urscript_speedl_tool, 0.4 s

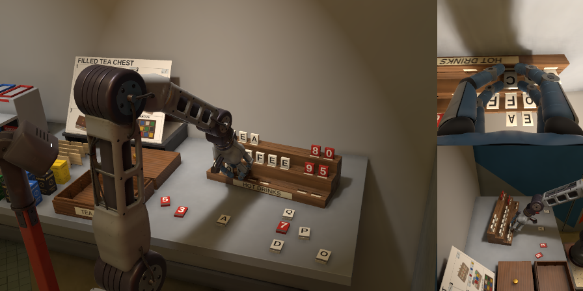R 23 671 1187, 25 87 43, -86 0 50, 15, tips 18 -16 146, 18 15 146, -18 21 146, -18 -20 147. Base. Camera 1510, -2 44 90, 100 6 0

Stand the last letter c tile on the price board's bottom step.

speedl(in_tool([0.005, 0.001, 0.009, 0.00, 0.00, 0.00]), a=5)
rq_move(223)
set_thumb([0.000, 0.000, 0.000])
set_index([0.000, 0.000, 0.000])
set_middle([0.000, 0.000, 0.000])
set_ring([0.000, 0.000, 0.000])
set_base([0.000, 0.000, 0.000])
